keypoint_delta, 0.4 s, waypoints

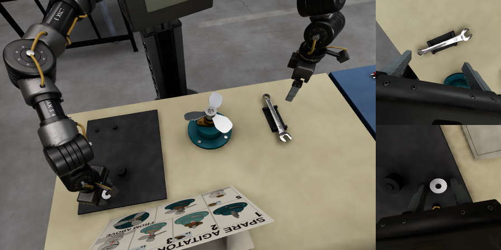R -317 719 183, 0 100 0, -13 0 -99, 52. L 329 554 492, 0 100 0, -44 0 -90, 110. Camera 732, -4 85 53, 100 5 0

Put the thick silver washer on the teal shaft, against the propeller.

R500500500498499478503499521 L500500501
